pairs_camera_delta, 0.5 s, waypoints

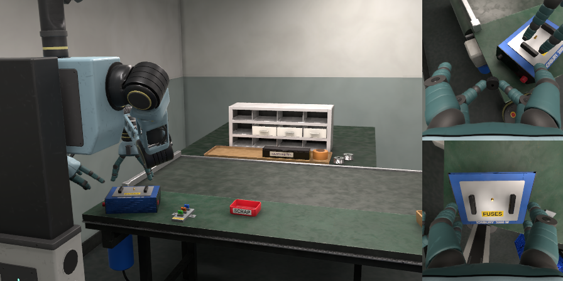R -283 127 1620, 3 98 22, 100 -3 0, 112, tips 19 -66 131, 19 66 131, -19 66 131, -19 -66 131. L -448 148 1632, 50 56 65, 72 14 -68, 112, tips 19 75 127, 19 -75 127, -19 -18 130, -19 18 130. Base. Camera 591, -2 -98 -22

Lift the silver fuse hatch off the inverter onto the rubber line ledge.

R: position x=+0 y=+3 z=+1 rotation rx=-0.1 ry=+0.1 rz=+0.0 thumb thumb_x=+0 thumb_y=+0 thumb_z=+0 index index_x=+0 index_y=+0 index_z=+0 middle middle_x=+0 middle_y=+0 middle_z=+0 ring ring_x=+0 ring_y=+0 ring_z=+0 | L: position x=+0 y=+0 z=+0 rotation rx=+0.0 ry=-0.1 rz=-0.1 thumb thumb_x=+0 thumb_y=+0 thumb_z=+0 index index_x=+0 index_y=+0 index_z=+0 middle middle_x=+0 middle_y=+17 middle_z=-7 ring ring_x=+0 ring_y=-17 ring_z=-7 | base forward=+0 left=+0 turn_left=+0.0
